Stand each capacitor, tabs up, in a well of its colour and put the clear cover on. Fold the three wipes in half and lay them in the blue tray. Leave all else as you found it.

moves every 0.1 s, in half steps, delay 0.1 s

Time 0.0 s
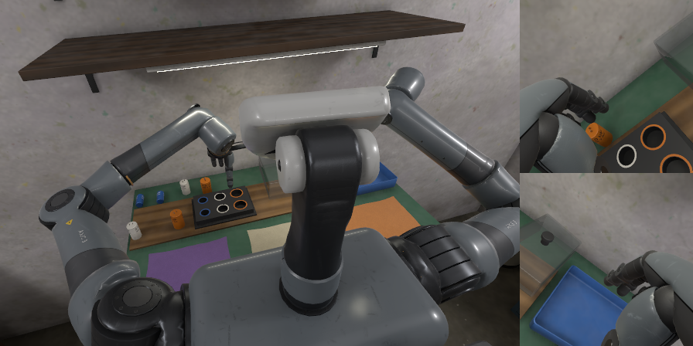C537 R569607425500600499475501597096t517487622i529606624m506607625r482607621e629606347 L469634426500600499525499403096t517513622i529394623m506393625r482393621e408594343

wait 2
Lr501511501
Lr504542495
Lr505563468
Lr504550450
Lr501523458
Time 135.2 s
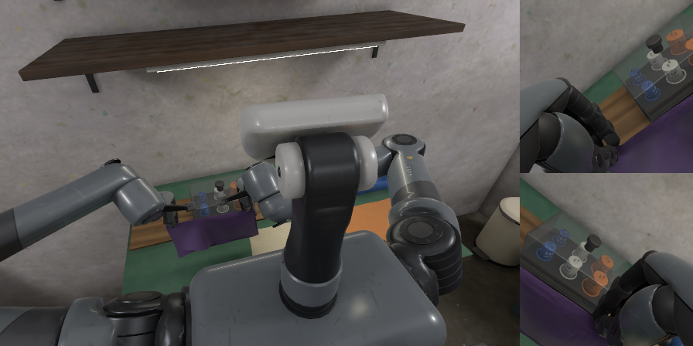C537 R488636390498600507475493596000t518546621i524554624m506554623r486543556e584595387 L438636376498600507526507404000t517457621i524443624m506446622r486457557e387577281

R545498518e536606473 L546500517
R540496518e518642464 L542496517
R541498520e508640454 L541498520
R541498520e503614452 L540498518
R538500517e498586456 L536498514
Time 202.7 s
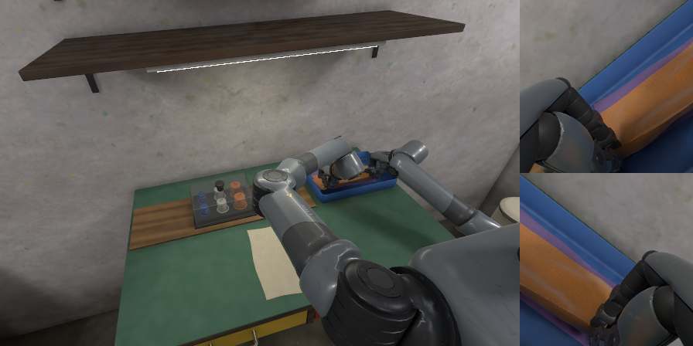C537 R607671466496599514475486596000t517532623i523545623m506543622r486543557e658653362 L560669451497599514525514404000t516464624i524451625m506453625r486458556e505600362

R503494492497500499500 L503492487496500500500
R501494493 L502494490497500499500
R500494496 L501496493497500499500
R500496496 L500496496
L501498497
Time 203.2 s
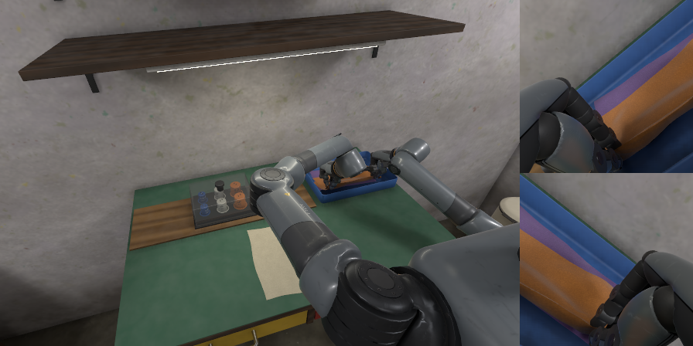C537 R607669464497599512475488596000t517532623i523545623m506543622r486543557e659653362 L561668448497599511525511404000t516464624i524451625m506453625r486458556e503599361

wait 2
Li499515493
Rt502519495i500495498m500498498r500499502 Lt503476491i499511496m500508495r500501502
Rt500508499i501509502m500511502r500497506 L499498503t501491496i500499499m500497498r500501505
R500498500t500506500i501511502m500513502r500499506 Lt500496499i500497500m500495500r500500507
R500494500t500498500i501516501m500518502r500498507 L501494502t500503499i501488501m500489500r500500507
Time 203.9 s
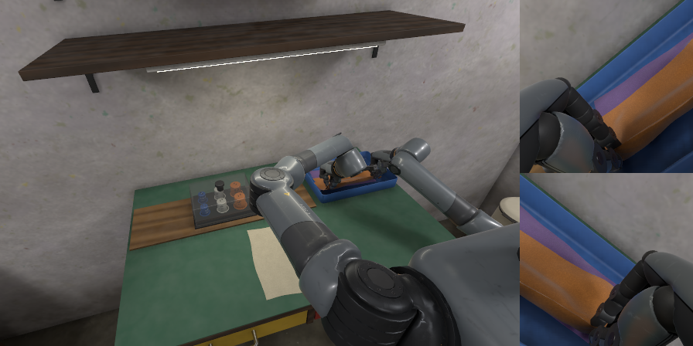C537 R607669464497599512475488596000t517534623i524549624m506549623r487541561e659653362 L560667449497599510525511404000t517462624i524448625m506449624r487459560e504598361

R500488500t500501501i501511499m500506501r500499505 L500488500t500501500i501494499m500493500r500501505
R501480497t500495501i501511499m500506501 L499480498t500507500i501491499m500491500r500501503
R500474496t500498500i500504499m500501500 L500474496t500503500i500498499m500498500r500501502
R497466490498500501500t500493500i501506500m500507500 L497468490t500507500i501494500m500494500
R496460482497500499500t500498500i500501500m500502500 L494462483t500504500i500498500m500497500
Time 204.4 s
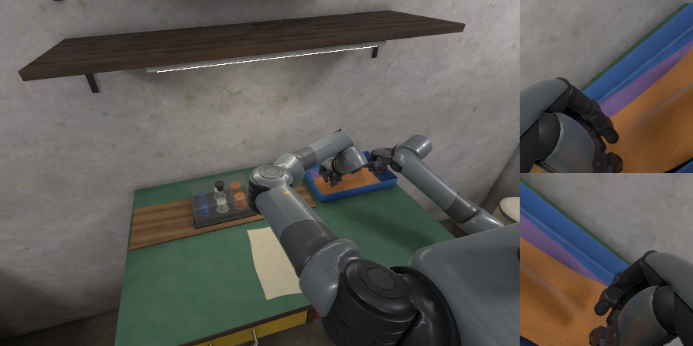C537 R607664463497599512475488596014t517532624i525563624m506561625r487540566e659652363 L561663448497599510525511404012t517467623i525438624m506439624r487460567e502595361

R493456472497500499500t500493500i500505500m500507500 L489460474497500499500t500508500i501493500m500492500
R488456463495500498500t500497500i500502500m500503500 L486460467t500503500i500498500m500497500
R477464453t500492500i501507500m500507500 L476468456497500499500t500507500i501493500m500493500
R464476446496500500500t500498500i500502500m500502500 L464478446496500500500t500503500i500497500m500498500
R453490436t500495500i500505500m500505500 L449490438t500506500i501494500m500495500e441490458
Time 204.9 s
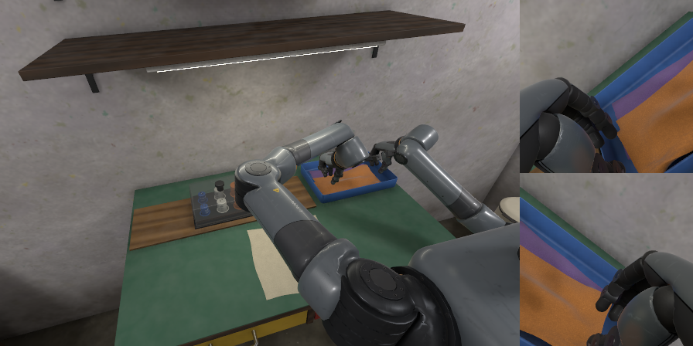C537 R604654455498600509475491596027t517525624i525568624m506568625r487540566e658652364 L557653441498600509525509404026t517474623i525432624m506432624r487460567e495591357

R446498431497500499500t500498500i500502500m500502500 L443496435497500499500t500503500i500498500m500498500e438498451
R443500430496500497500t500496500i500504500m500504500 L442500433497500499500t500504500i500496500m500496500e439494445
R443498430i500502500m500502500 L442502433497500499500
R445500429496498500500t500497500i500503500m500503500 L442502433496500500500t500503500i500497500m500497500
R446502431 L443500435t500503500m500498500
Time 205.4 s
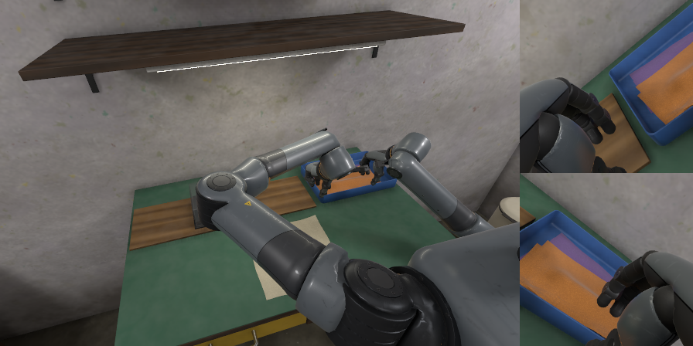C537 R590652437499600507475493597037t517520624i526574624m506574625r487540566e653656360 L542652423498600507525508404038t516480623i526426624m506426624r487460567e478588343

R444502432497500499500t500497500i500502500m500502500 L443500435497500499500i500498500m500498500
R443500430497500499500i500502500m500502500 L442502433496500500500t500502500i500498500m500498500
R443498430497500499500t500498500m500502500 L443500435496500500500
R444500432497500499500t500498500i500502500 L441502435t500502500m500499500
R443508435496500500500m500501500e469506495 L441506435497500499500m500499500
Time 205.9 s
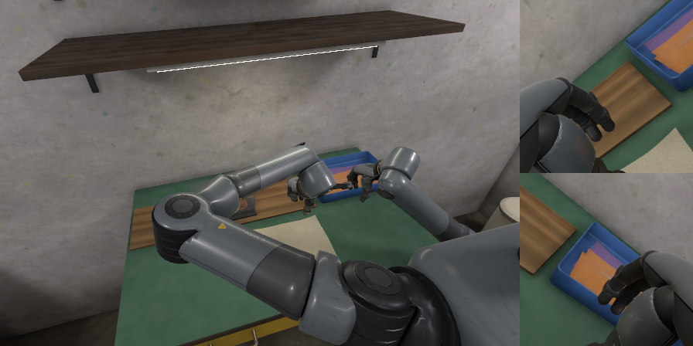C537 R575652418499600505475495597044t517517624i526577624m506577625r487540566e645659357 L527652404499600505525505403044t516483623i526423624m506423624r487460567e466583322

R441514435 L442514437
R440520438497500499500e477500503 L442522442497500499500
R440526443496500500500e485492514 L441526444496500500500
R446528449e489486523 L444526450496500500500
R450524453497498499500e485488519 L451524455497500499500
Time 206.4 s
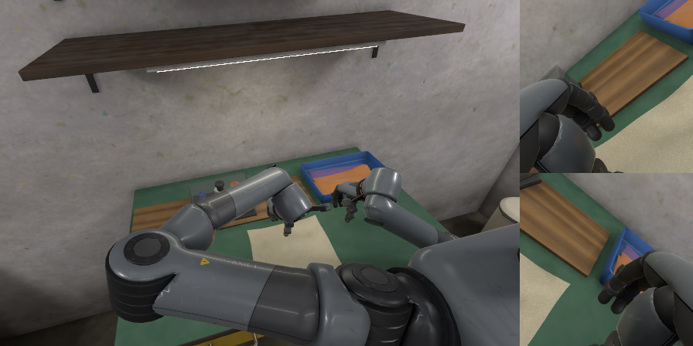C537 R558657400500600502475497597046t517515624i526578624m506578625r487540566e638659357 L511656388499600503525503403046t516485623i526423624m506422625r487460567e462578299

R457520459497498499500e481490516 L457520459497500499500
R463516462e484488517 L463516465497500499500
R470514470498500501500e490484521 L471514472
R478512478e493482521 L476512478
R486508485497500499500e494490514 L484508486
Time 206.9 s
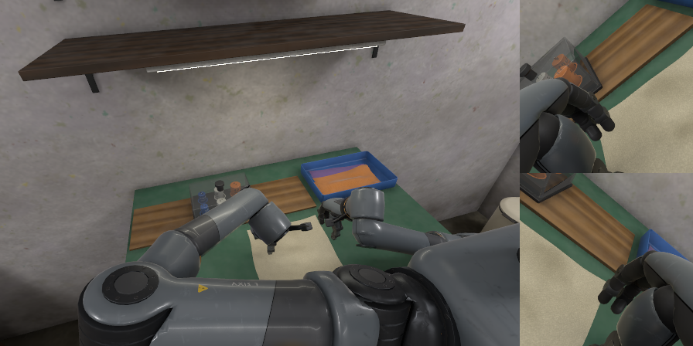C537 R547662389500600501475499597046t517515624i526578624m506578625r487540566e634655363 L499662377500600501525501403046t516485623i526423624m506422625r487460567e464574284

R491504491 L491504491
R496502496498500501500 L496502496
hold
R500500500
hold
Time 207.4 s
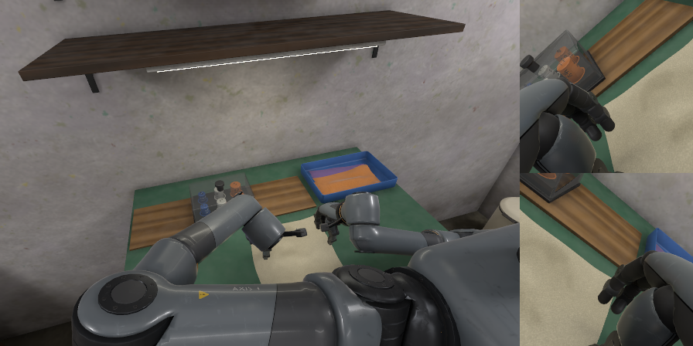C537 R545663387500600500475500597046t517515624i526578624m506578625r487540566e633654364 L497663375500600501525500403046t516485623i526423624m506422625r487460567e465573281

hold
R500504500 L500504500
R501510502 L500510500
R501518502 L498518501
R501524502 L496524502
R501526502 L496526502
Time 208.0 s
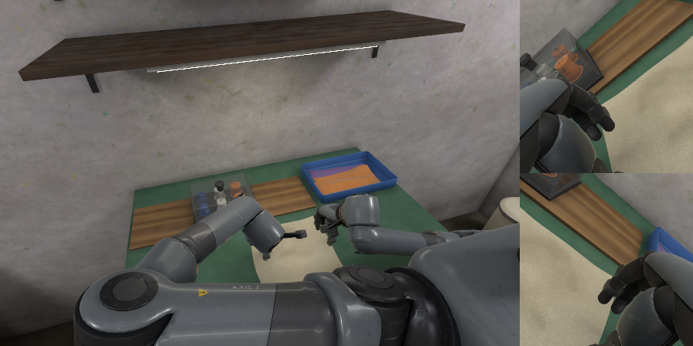C537 R545666387500600500475500597046t517515624i526578624m506578625r487540566e635655363 L497666375500600500525500403046t516485623i526423624m506422625r487460567e464575283

R499524503 L496524502
R499522503 L496522500
R501520502 L498520501
R501518502 L500516500
R500516500 L498514501
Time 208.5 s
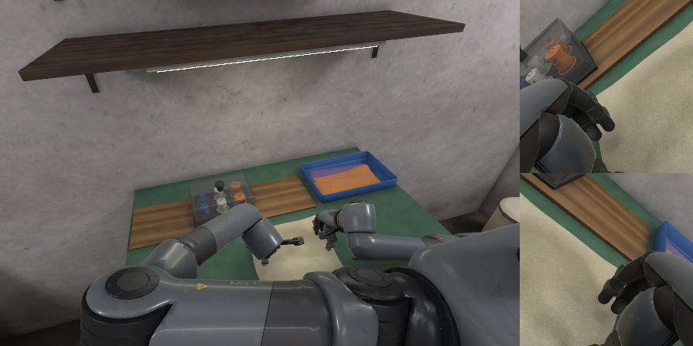C537 R545672388500600500475500597046t517515624i526578624m506578625r487540566e637656362 L496672375500600500525500403046t516485623i526423624m506422625r487460567e463577286

R500514500 L498514501
R500512500 L500514500
R500510500 L500510500
R500508500 L500508500
R500506500 L500506500
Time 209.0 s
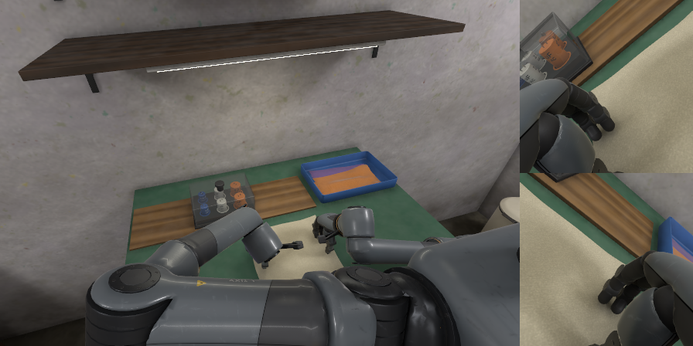C537 R545676388500600500475500597046t517515624i526578624m506578625r487540566e637656361 L495675375500600500525500403046t516485623i526423624m506422625r487460567e462578288

hold
R500506500 L500504500t501500500
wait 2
L500506500
Rt500503500i500498500m500498500 Lt501497500i500502500m500503500
Rt500505500i500496500m500495500 Lt501495500i500504500m500505500
Ri500496500
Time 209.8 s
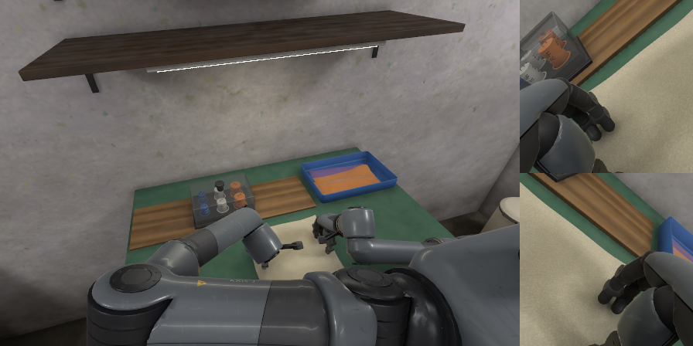C537 R545676388500600500475500597045t516516624i526577624m506577624r487540566e637656361 L495676375500600500525500403045t516485623i526424624m506423624r487460567e462579288

Rt500505500i500496500m500495500 L500506500i500504500m500505500
Rt500505500i500496500m500495500 Lt501495500i500504500m500505500
Ri500496500m500495500 Lm500505500
Rt501505500i500496500m500495500 Li500504500m500505500
Rt501506500i500496500m500495500 L498506501500500500500t501495500m500505500
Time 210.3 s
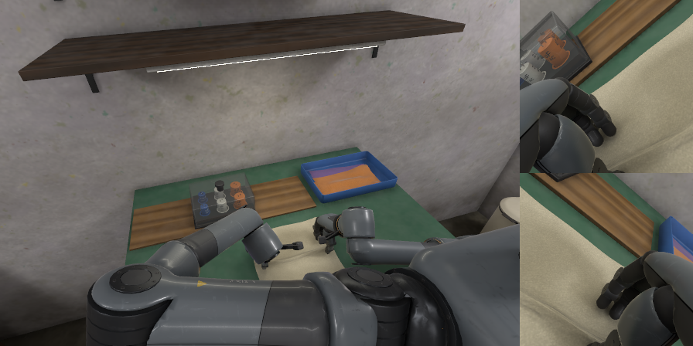C537 R545676388500600500475500597036t516518624i526571624m506569624r487540566e637657361 L496676375500600500525500403036t516483623i526430624m506431624r487460567e462579288

Ri500496500m500495500 Lt501494500i500503500m500505500
Rt500503499i500496500m500495500 Li500503500m500505500
Rt500501499i500496500m500495500 Lt501494500i500503500m500505500
Ri500496500m500495500 Lt501493500i500503500m500505500
Ri500496500m500495500 Li500503500m500505500
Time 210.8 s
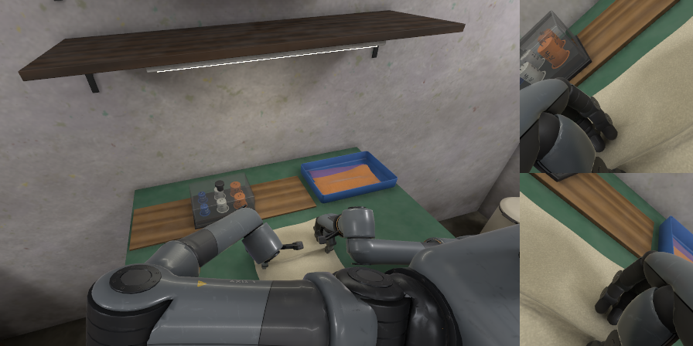C537 R545676388500600500475500597028t516519623i525564624m506562624r487540566e637657361 L496676375500600500525500403029t516482624i525435624m506438624r487460567e462579288

Ri500496500m500495500 Lt501492500i500503501m500505500
Ri500496500m500495500 Lt501491499i500503500m500505500
Ri500495500m500495500 Lt501490499i500505500m500505500
Ri500495500m500495500 Lt501490500i499506500m500505500
Ri500495500m500495500 Lm500505500
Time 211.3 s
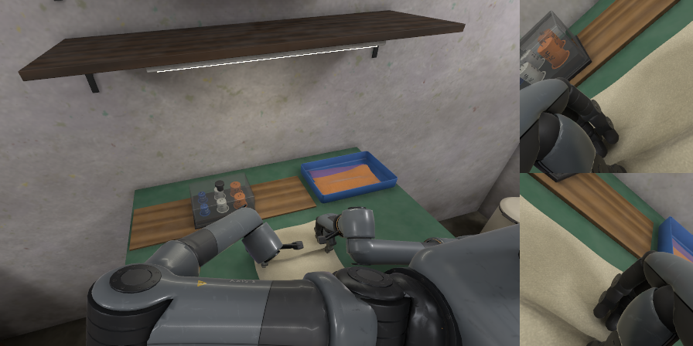C537 R545676388500600500475500597020t516519623i524558625m506554624r487540566e637656361 L496676375500600500525500403017t516477624i525441625m506446625r487460567e462578288

Ri499495500m500495500 Lt501491500i499506500m500505500
Ri499494500m500495500 Lt501489499i499506500m500505500
Ri499494500 Lt501488499i499506500
Ri499494499 Lt501488499i499507499
Rt501513499i500494498m500496498r500500499 Lt501488499
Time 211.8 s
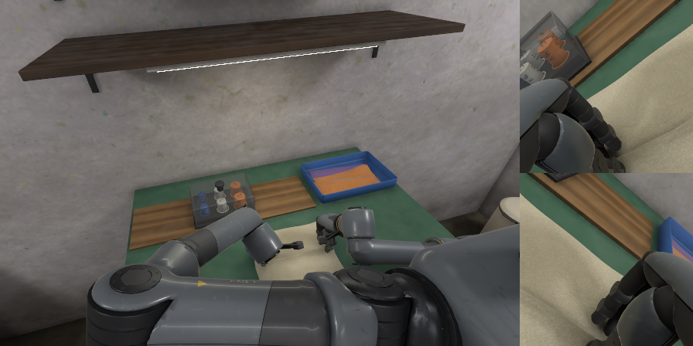C537 R545676388500600500475499597013t517520623i524551625m506548624r487540566e637656361 L496675375500600500525500403005t516472625i524448625m506453625r487460567e462578288

Rt502523495i499491496m500492495r500500497 Lt501488499
Rt503530492i499488495m500488494 Lt501488499
Rm500491495r500500497 Lt501488497m500502499
Rt502522493i499490495r500500497 Lt502478493i499507498m500507496r500500498
Rt503523492i499489495r500500497 Lt504469488i499513495m500512493r500500497
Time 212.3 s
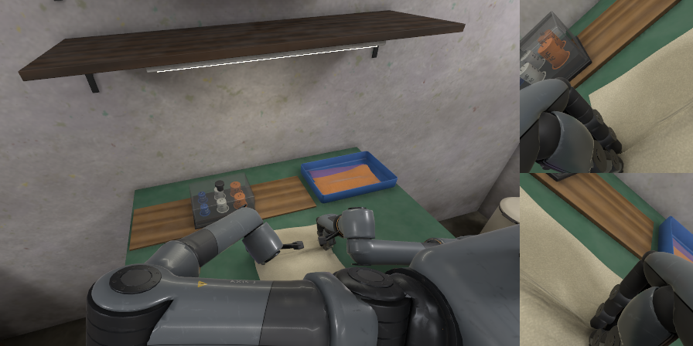C537 R545676388500600500475500597000t517531622i523545623m506543623r487540563e637657361 L496675375500600500525500403000t516466626i524451624m506452625r487460567e462578288

Rt503524492r500500497 Lt504467486i499514494m500513492r500500497
Rr500500497 Lr500500497
Lr500500497
Rr500501498 Lr500500497
Rt503524492 Lr500500497
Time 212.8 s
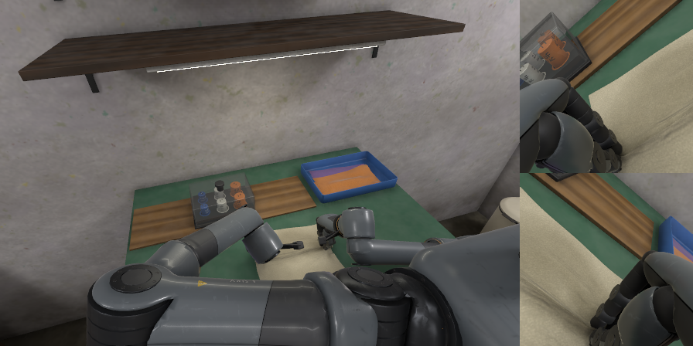C537 R545676388500600500475500597000t517531623i523545623m506543623r487540558e637657361 L496675375500600500525500403000t515464625i523454624m506454624r487460561e462578288

Rr500501499 Lr500500497
Rr500501499
Rr500501499 Lr500499498
R499502503t503524491r500501499 L496506502
R499498503 L498502501r500499499
R499492503r500501500 L498496501r500499499
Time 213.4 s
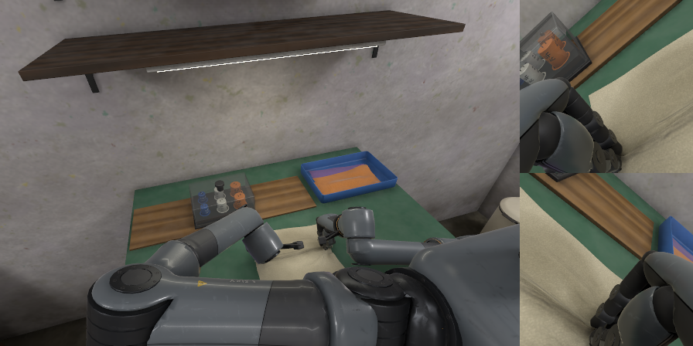C537 R545676388500600500475500597000t517532623i523546623m506544623r487542556e637657361 L496675375500600500525500403000t515464625i523454624m506454624r487459558e462578288

R501486502 L498488501r500499499
R500478500e496492511 L500480500r500499499
R498474501503500501500 L503474501
R499472503 L503472501
R499474503 L501474502503500501500
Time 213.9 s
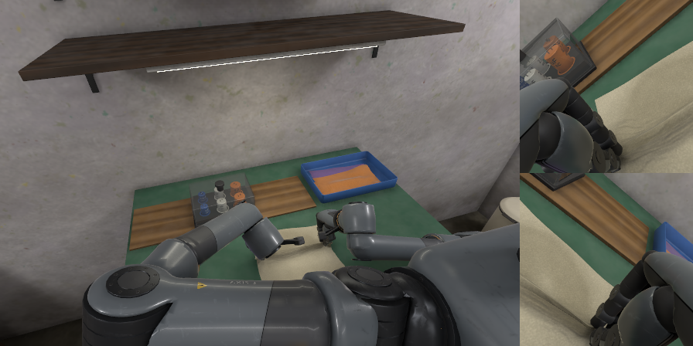C537 R544671388500600501475499597000t517532623i523546623m506543623r486543557e636655363 L496671375500600500525500403000t515463625i523455623m506454624r486457556e463577286

R497478504 L501478502
R496482502502500499500 L503482501
R498488501 L501486502
R500492500 L501492502
L500496500
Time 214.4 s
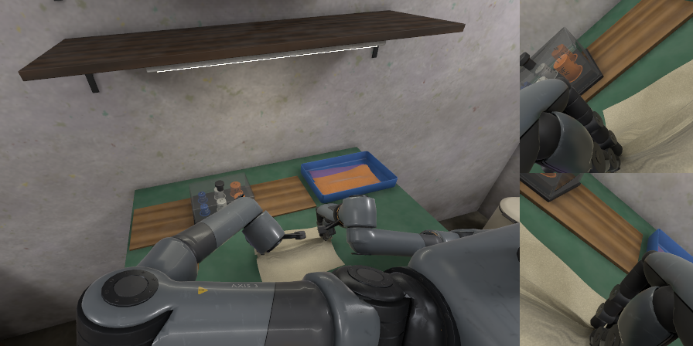C537 R544666389500600502475498597000t517532623i523546623m506543623r486543557e634654364 L496666376500600501525501403000t515463624i523455623m506454624r486457556e464575283

hold
R500500500
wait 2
L500504500
L500506500t505475491i499506497m500507495r500501502
L500506500t503490496i500495500m500496498r500501505
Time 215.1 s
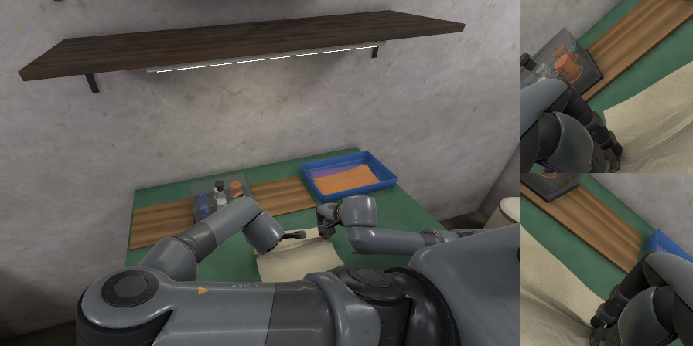C537 R544665389500600502475498597000t517532623i523546623m506543623r486543557e634654364 L496666376500600501525501403000t515463624i523455623m506454624r486457556e464575283

L500504500t502495499i501494501m500495500r500502509
L500504500t502503500i501487502m500490501r500501508
L502504499t501502500i501493501m500494501
Lt501508500i501492500m500490500r500500502
L501502497t500502500i500499500m500498500
